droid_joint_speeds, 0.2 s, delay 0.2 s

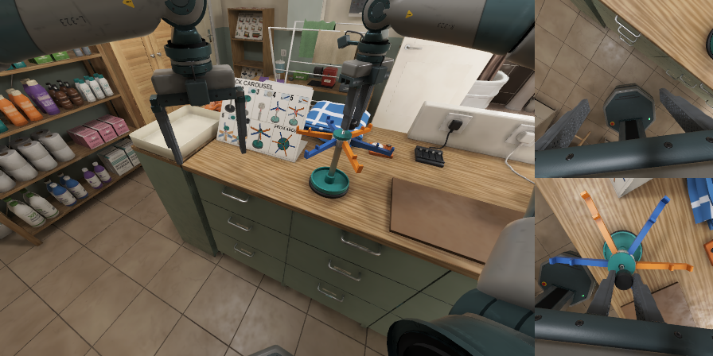R joints -49 124 61 93 -68 95 -158, 584 -423 262, -1 0 -100, 19 -98 0, 31. L joints 113 14 -86 97 -67 97 -95, 523 -16 285, 0 0 -100, 0 -100 0, 128. Torso joints 689. Base. Camera 137 -26 540, 71 -22 -67, -30 -96 0

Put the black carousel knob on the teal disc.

[-0.01, 0.02, 0.00, -0.03, 0.01, 0.02, -0.02, 1.00, 0.00, 0.01, 0.00, 0.00, 0.00, 0.00, -0.01, 0.00, 0.000, 0.000, 0.000, 0.00]
